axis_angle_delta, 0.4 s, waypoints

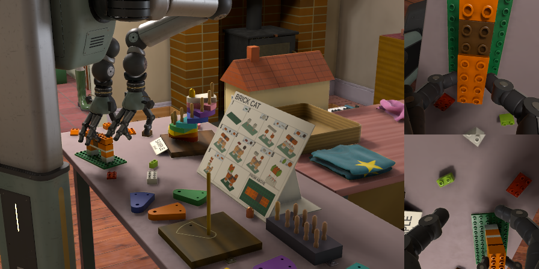R 302 -76 133, -1 0 -100, -95 31 0, 53, tips 0 -36 145, 23 102 129, 0 35 146, -23 102 129. L 309 76 93, -7 1 -100, 95 -31 -6, 25, tips 0 22 144, 23 -78 145, 0 -20 145, -23 -80 145. Base. Camera -1201 -1186 757, 82 47 -32, 50 -87 -1

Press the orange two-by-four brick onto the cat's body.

right position: 0.0 0.0 0.0; rotation: 0.45 0.89 -0.04 0.6; gripper: 5.4; thumb: 0.0 0.0 0.0; index: 0.0 -0.1 0.0; middle: 0.0 0.1 0.0; ring: 0.0 0.0 0.0
left position: 0.0 0.1 -1.6; gripper: 1.0; thumb: 0.0 -2.4 -1.0; index: 0.0 0.0 0.0; middle: 0.0 3.6 -1.9; ring: 0.0 -0.1 -0.1
base: 0.0 0.0 0.0
